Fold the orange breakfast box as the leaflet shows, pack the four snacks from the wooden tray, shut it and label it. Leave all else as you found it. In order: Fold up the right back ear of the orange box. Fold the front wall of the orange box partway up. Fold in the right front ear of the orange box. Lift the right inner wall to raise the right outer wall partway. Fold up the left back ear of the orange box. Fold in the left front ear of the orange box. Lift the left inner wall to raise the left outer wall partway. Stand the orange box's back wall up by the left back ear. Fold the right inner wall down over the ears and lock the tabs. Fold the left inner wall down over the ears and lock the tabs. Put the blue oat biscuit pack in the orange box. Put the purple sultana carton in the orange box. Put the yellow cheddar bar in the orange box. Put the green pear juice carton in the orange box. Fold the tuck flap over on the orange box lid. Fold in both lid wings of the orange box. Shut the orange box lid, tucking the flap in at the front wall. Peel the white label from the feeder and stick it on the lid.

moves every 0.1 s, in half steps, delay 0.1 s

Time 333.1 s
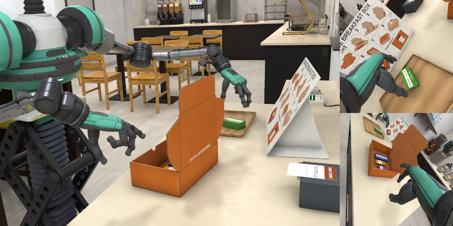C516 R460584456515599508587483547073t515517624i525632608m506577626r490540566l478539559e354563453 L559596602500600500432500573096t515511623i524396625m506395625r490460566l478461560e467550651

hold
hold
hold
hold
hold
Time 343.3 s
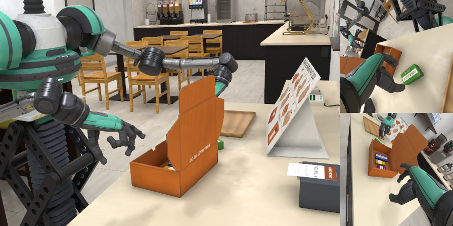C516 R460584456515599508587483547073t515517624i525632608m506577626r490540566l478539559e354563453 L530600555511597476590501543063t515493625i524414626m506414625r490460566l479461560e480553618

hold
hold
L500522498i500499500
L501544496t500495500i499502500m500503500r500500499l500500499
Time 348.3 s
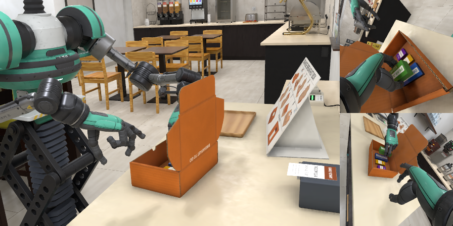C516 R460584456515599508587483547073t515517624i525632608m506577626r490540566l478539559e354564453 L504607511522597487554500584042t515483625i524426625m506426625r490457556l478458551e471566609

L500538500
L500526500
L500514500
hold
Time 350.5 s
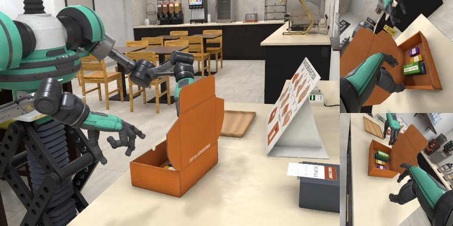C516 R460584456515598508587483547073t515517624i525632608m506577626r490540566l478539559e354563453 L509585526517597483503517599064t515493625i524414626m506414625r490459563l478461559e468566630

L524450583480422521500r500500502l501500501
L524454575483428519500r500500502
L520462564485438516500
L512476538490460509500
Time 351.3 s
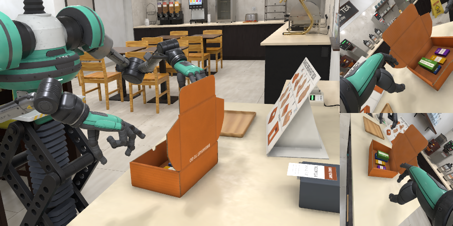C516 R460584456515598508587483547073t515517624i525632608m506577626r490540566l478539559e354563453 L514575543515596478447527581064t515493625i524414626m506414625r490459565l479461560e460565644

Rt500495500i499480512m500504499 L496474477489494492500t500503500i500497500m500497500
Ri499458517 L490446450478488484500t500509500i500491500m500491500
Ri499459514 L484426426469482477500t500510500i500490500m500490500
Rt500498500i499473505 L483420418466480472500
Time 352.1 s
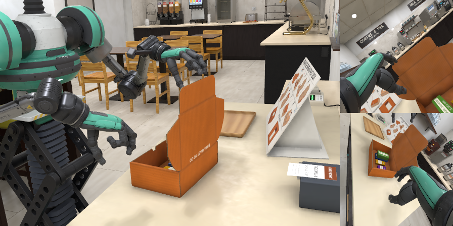C516 R460584456515599508587483547054t515515624i524588626m506580625r490540566l478539559e354563453 L513552516546577456444564553085t515503625i524403626m507403625r490459565l479461560e457578618

Ri500496500m500502501r500500501 L518504395493472493500
Ri500496500 L520516408498476498500e504490403
Rt500506500i500498500m500497500r500500499 L514516443502484498500e515482450
Rt500499500i500498500m500499500r500500499 L507508481
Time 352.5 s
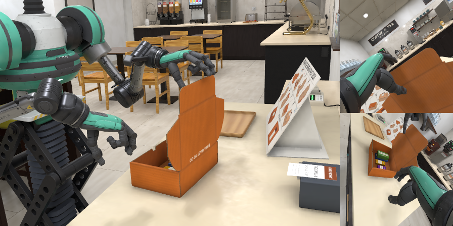C516 R460584456515598508587483547054t515513624i524583626m506581625r490540566l478539559e354563453 L516553498555574462438567542085t515503625i524403626m507403625r490459565l479461560e457578598

Rt500499500
Rt500497500m500501500
Rm500501500
hold
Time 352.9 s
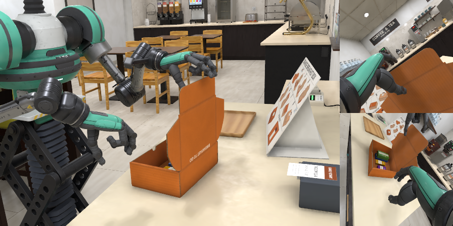C516 R460584456515599508587483547055t515512624i524582626m506581625r490540566l478539559e354563453 L516553498556574463438567541085t515503625i524403626m507403625r490459565l479461560e457578598

L502500498
R500500500
R500500500
hold
hold
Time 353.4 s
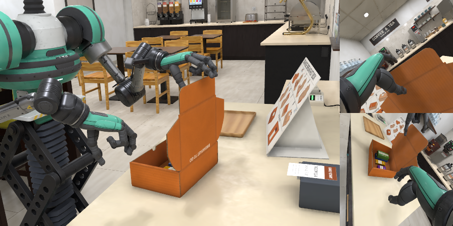C516 R460584456515599508587483547055t515512624i524582626m506582625r490540566l478539559e354563453 L516554498556574463438567542085t515503625i524403626m507403625r490459565l479461560e457578598

L498516500498500500500e504500513
L498532500496500497500e497506520
L500540500494500489500e484516526
L500536500487500480500e469522525
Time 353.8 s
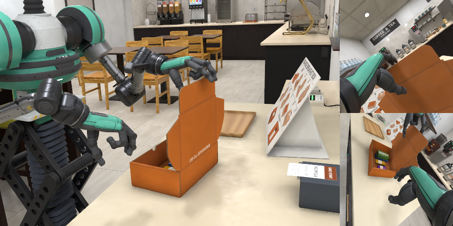C516 R460584456515598508587483547055t515512624i524582626m506582625r490540566l478539559e354563453 L516558498558572461440570540085t515503625i524403626m507403625r490459565l479461560e456579601

L493534505482500473500
L487534508479500470500
L482538511481500470500
L482542511486500475500
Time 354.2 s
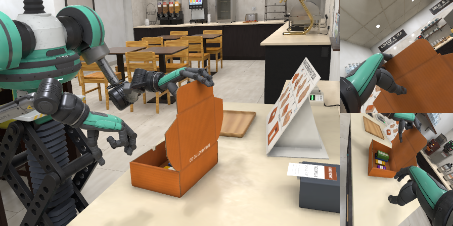C516 R460584456515598508587483547055t515512624i524582626m506582625r490540566l478539559e354563453 L515563499570553452456585529088t515503625i524398624m507403625r490459565l479461560e446585607

L489536506492500487500i499506501
Li499511503
Li500515504
Li500517505
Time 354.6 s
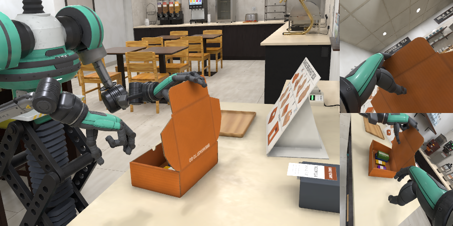C516 R459584456515598508587483547055t515512624i524582626m506582625r490540566l478539559e354563453 L512564500573545450462589525090t515503625i523393622m507403625r490459565l479461560e442587608

Li500520505
L509522497502498498500i500521505
L511524496499498494500i500522505
L513526492496498489500i500522504
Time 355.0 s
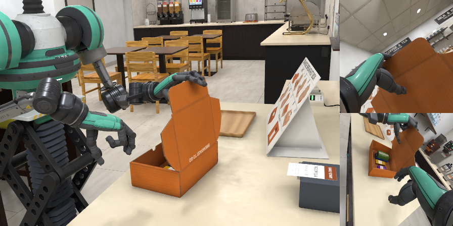C516 R459584456515598508587483547055t515512624i524582626m506582625r490540566l478539559e354563453 L512564500575543449464590523088t515503625i524398624m507403625r490459565l479461560e441587608

L516528490494500487500i499522504
L518528489494500487500i499522504r500501501
L520528489494500485500i499522503
L520530489494498485500i499522503
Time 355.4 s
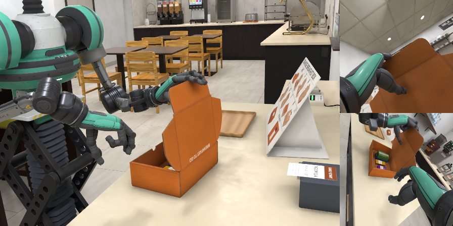C516 R459584456516598508587483547055t515512624i524582626m506582625r490540566l478539559e354563453 L514563499578531446473595516086t515503625i524401625m507403625r490460566l479461560e441587607

L518532489494500485500i499522503
L513534492496500489500
L509524497
L499522504500498500500i500505501r500499500
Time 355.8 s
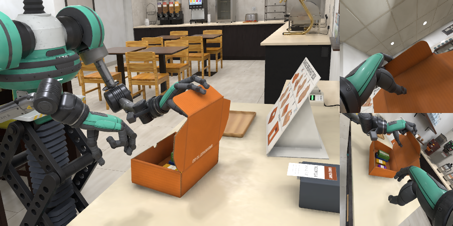C516 R460584456515599508587483547055t515512624i524582626m506582625r490540566l478539559e354563453 L516567498580523445480597513078t515503625i523416627m507403625r490461566l479461560e444586607

L493524507503500505500i500501500
L490528509507500507500i500499500
L492528509509500510500i500498500
L495524507507498507500i500497500
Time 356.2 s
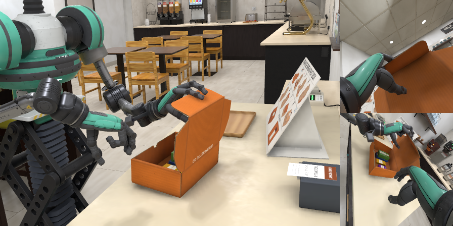C516 R460584456515598508587483547055t515512624i524582626m506582625r490540566l478539559e354563453 L514572499579529446476596516081t515503625i523411627m507403625r490460566l479461560e442587609

L497518504505498507500i500498499
L500512502i500499499
hold
Li500502500
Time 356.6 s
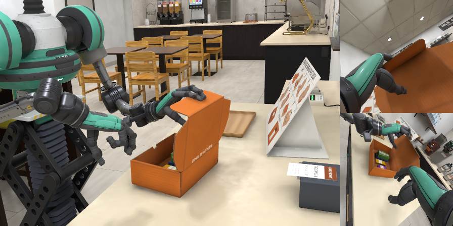C516 R460584456515598508587483547055t515512624i524582626m506582625r490540566l478539559e354563453 L513574500578532447473595517085t515503625i524403625m507403625r490460566l479461560e440587610

L504504501
Lm500501500
L504504501
L500510502504500503500
L497516506505500505500
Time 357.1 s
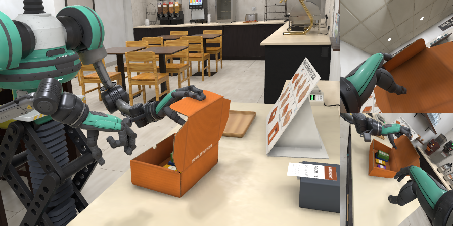C516 R460584456515598508587483547055t515512624i524582626m506582625r490540566l478539559e354563453 L513574500578532447474595518086t515503625i524403625m507402625r490460566l479461560e440587610

L493524507505498507500
L490528509505498507500i500506502m499504500
L490530509505500509500i500508502
L492530509507500509500i500510502m500508501
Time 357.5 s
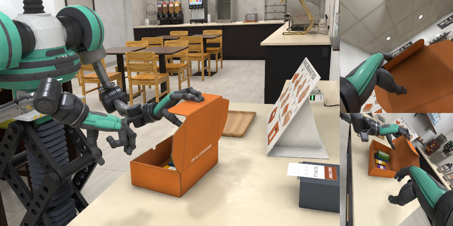C516 R460584456515598508587483547055t515512624i524582626m506582625r490540566l478539559e354563453 L510577501577535448471594520091t515503625i524398624m506397625r490460566l479461560e437588612

L495530507i500513503m500511501
L497528506505498507500i500515503m500513501
L500522502i500513502m499512501
Li500512501m499511500
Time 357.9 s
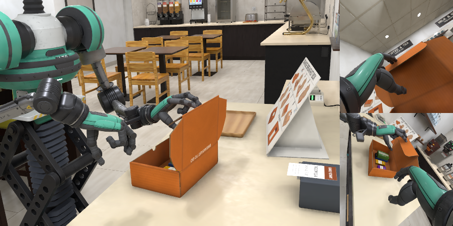C516 R460584456515598508587483547055t515512624i524582626m506582625r490540566l478539559e354563453 L508581503576539448467592522085t515503625i524403626m506402625r490460566l479461560e436589613

hold
L504504501502500502500i499505500
Li499502500m500504500
Li499501500m501503501
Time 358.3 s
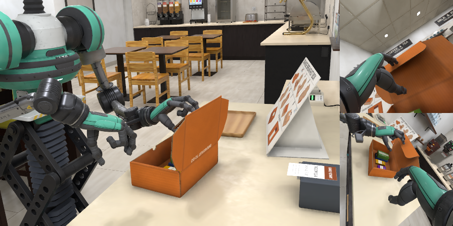C516 R460584456515598508587483547055t515512624i524582626m506582625r490540566l478539559e354563453 L508582503576540448467592522080t515503625i524410626m506407625r490460566l479461560e435589614

L502494500i499499500m501502501
L499480504i500498500m501502501
L493462505503498507500i500498500m500501500
L489448506506498511500i500498500
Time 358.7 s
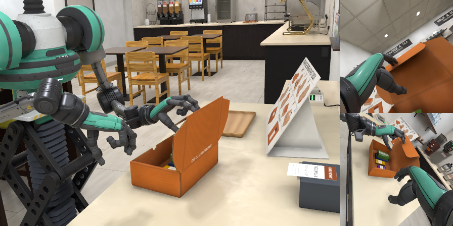C516 R460584456515598508587483547055t515512624i524582626m506582625r490540566l478539559e354563453 L508580503576540449467591523081t515503625i524407626m507407626r490460566l479461560e434589614

L487434508511498518500i500498500m500499500e497502493
L488426510518498527500i500498500e526494490
L488424510523500532500i500498500m500498500
L485430508523502532500m500497500
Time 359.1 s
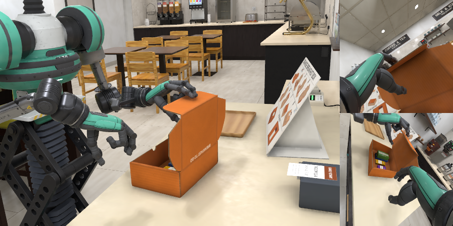C516 R460584456515598508587483547055t515512624i524582626m506582625r490540566l478539559e354563453 L505567505569556454453583530083t515503625i524405626m507406626r490460566l479461560e437588611

L485448506518502525500
L489472502
L496490499503500505500
L500500500
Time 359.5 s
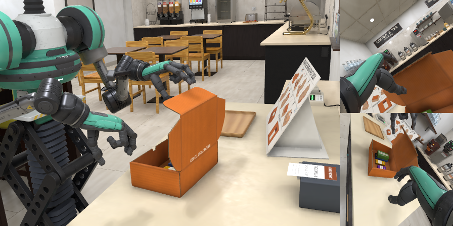C516 R460584456515598508587483547055t515512624i524582626m506582625r490540566l478539559e354563453 L502559506560569460443572539085t515503625i524404626m507403626r490460566l479461560e443587607

hold
hold
hold
R531490485503522494500 L531506523501504504500t500496500i500503500m500504500
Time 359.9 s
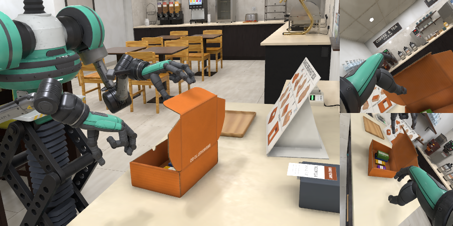C516 R460584456515599508587483547055t515512624i524582626m506582625r490540566l478539559e354563453 L502559506560569460442572539085t515503625i524404626m507403626r490460566l479461560e443587607

R566480471506544487500 L561512545505508507500t500490500i500509500m500510500
R595472463507562481500 L588518566506512511500t500489500i500510500m500511500
R608470463506570479500 L599520574506512511500t500490500i500509500m500510500e559458583
R615468469502572476500 L605522575508512513500t500497500i500502500
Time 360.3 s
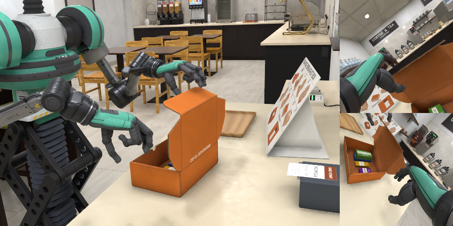C516 R476580449528596504595472511055t515512624i524582626m506582625r490540566l478539559e362567455 L517563517552575459441566545062t515492625i523414626m506415626r490460566l479461560e451582620

R614466475498570475500e590544546 L604524568510512514500t500497500i500503500
R605468481494562477500 L607528553511510516500t500501500i500498500
R587474486493552481500 L607532536515506519500t500493500i500503500m500505499r500500499l500500499
R558482494494534487500 L603534517517504519500t500499500i500501500m500500499r500501500
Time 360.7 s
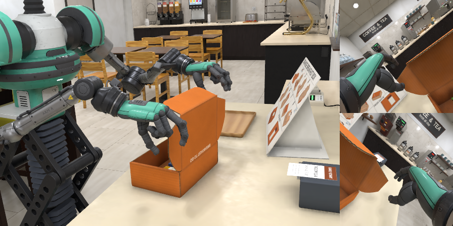C516 R497574444540591488587458473055t515512624i524582626m506582625r490540566l478539559e380574464 L538569528541583463437556555057t515489625i523415626m506419626r490460566l479461560e463570630

R529490497495518491500 L588532505517502517500t500499500i500503500m500499500r500500501
R509496497 L553520497512500510500r500500501
L517508495505500505500i500501499l500500501
hold
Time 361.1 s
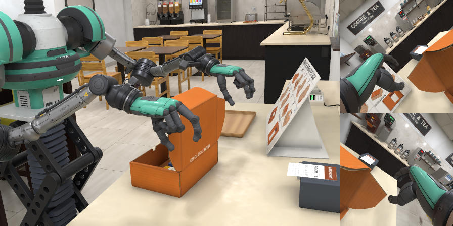C516 R501573443542589483583454467055t515512624i524582626m506582625r490540566l478539559e383576467 L551574529534589470434545559055t515488625i523418626m507418625r490460566l479461559e471564625

hold
hold
R502500500
hold
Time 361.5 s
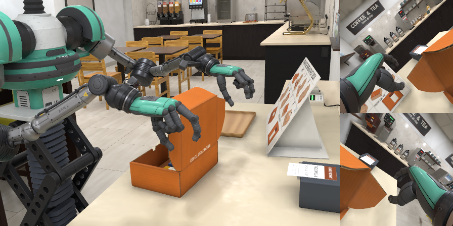C516 R501573444542589483583454468055t515512624i524582626m506582625r490540566l478539559e383576467 L550574529534589469434546559055t515488625i523418625m507418625r490460567l478461560e470564625

hold
L498500500
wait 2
L500500500
hold
R498500502 L496500497
R493498507 L491500494
